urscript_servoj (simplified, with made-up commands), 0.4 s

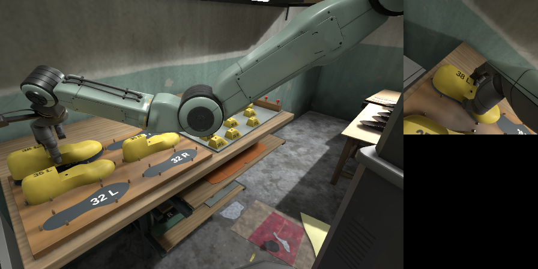R joints -72 46 59 -26 -78 44, 390 699 72, 0 0 -100, 89 45 0, 42, tips 19 25 148, 31 85 150, 8 88 150, -14 51 67. Torso joints 662. Base. Camera -256 448 444, 83 -28 -48, -31 -95 2
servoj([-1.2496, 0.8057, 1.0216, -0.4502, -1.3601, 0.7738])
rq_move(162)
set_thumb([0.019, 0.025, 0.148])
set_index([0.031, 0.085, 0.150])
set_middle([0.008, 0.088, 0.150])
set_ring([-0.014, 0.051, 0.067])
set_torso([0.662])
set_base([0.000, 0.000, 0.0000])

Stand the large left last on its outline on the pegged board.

servoj([-1.2506, 0.8104, 1.0010, -0.4579, -1.3505, 0.7778])
rq_move(195)
set_thumb([0.023, 0.062, 0.137])
set_index([0.029, 0.065, 0.144])
set_middle([0.007, 0.071, 0.144])
set_ring([-0.013, 0.051, 0.067])
set_base([0.000, 0.000, 0.0003])
